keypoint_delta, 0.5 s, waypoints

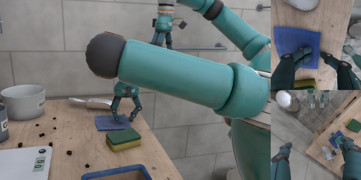R 106 142 842, 0 100 0, -51 0 -86, 126, tips 0 -75 146, 12 74 147, -12 74 147. L -22 363 752, -1 100 1, 97 1 25, 22, tips 0 20 145, 12 -19 146, -12 -19 146. Camera 380, 1 32 95, 100 -4 0

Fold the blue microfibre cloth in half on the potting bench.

R499500500 L499506500489500495519501503t500491500i500507500m500506500
